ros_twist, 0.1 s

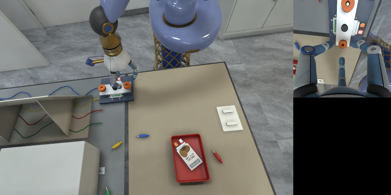R 380 -272 98, 3 -3 -100, -91 42 -4, 55, tips 0 -35 146, 31 16 147, -31 18 147. Base. Camera 773 -142 620, -49 -7 -87, 6 99 -12

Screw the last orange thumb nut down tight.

twist: {linear: {x: 0.032, y: -0.032, z: 0.117}, angular: {x: -0.75, y: -0.51, z: 1.26}}
gripper: {position: 0.080}
thumb: {thumb_x: 0.000, thumb_y: -0.015, thumb_z: -0.004}
index: {index_x: 0.009, index_y: 0.007, index_z: -0.004}
middle: {middle_x: 0.000, middle_y: 0.000, middle_z: 0.000}
cmd_vel: {linear: {x: 0.000, y: 0.000}, angular: {z: 0.00}}
